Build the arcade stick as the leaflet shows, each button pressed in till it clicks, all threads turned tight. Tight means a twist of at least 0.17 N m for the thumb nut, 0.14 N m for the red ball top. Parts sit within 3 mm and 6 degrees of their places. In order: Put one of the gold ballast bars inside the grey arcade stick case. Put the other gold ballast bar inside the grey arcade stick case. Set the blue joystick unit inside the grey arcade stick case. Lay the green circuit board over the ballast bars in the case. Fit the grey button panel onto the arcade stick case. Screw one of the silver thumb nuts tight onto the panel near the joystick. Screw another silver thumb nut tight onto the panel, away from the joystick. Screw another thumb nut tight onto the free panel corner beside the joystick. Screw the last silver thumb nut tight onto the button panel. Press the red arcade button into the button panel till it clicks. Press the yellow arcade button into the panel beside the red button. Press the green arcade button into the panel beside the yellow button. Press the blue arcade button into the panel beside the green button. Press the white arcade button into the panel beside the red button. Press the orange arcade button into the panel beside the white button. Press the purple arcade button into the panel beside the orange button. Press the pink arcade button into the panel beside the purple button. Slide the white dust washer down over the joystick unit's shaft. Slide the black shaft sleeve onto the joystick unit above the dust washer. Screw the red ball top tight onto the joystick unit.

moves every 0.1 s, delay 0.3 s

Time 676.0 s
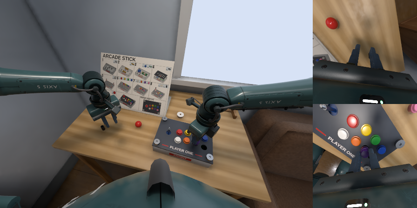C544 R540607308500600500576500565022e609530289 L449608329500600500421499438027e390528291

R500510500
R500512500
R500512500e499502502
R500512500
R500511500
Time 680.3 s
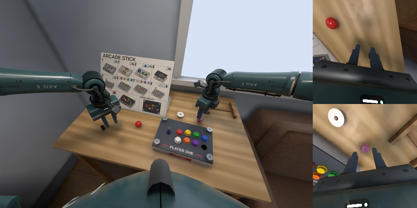C544 R558616347501600500576500565040e605535294 L449608329500600500421499438027e390528291

R500504500
R500501500
R500501500
hold
R500501500500500500493
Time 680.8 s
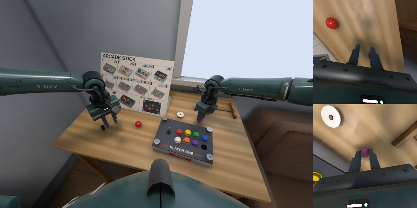C544 R557621347500600500576501565022e604539294 L449608329500600500421499438027e390528291

R500501500500500500504
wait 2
R500495500
R500487500
R499475497
R498467491
R495464478500501500500
R492467465
R489472452e517482482
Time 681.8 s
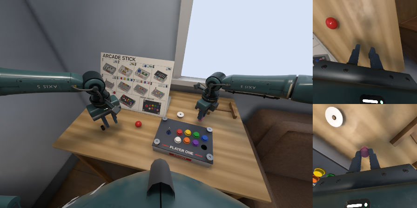C544 R557616347500600500576500565022e605536293 L449608329500600500421499438027e390528291

R488478444499499500500
R488487441
R488497443499499500500
R489509450
R491518461
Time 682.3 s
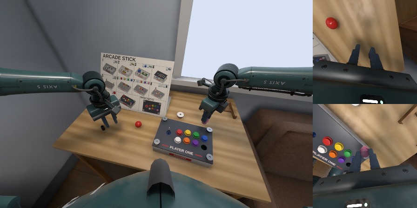C544 R553601328500600501576500565022e613528285 L449608329500600500421499438027e390528291

R494520476e498505502
R497517488
R499509496
hold
hold
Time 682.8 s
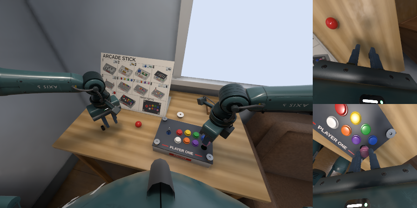C544 R549605305500600500576500565022e617529281 L449608329500600500421499438027e390528291

hold
R500501500
R499502500
R499506500
R500510500
R500512500
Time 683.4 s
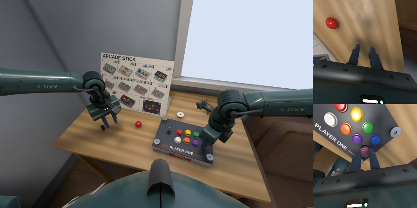C544 R548608304500600500576500565022e617530281 L449608329500600500421499438027e390528291

R500513500
R500512500
R500511500
R500514500
R500517500
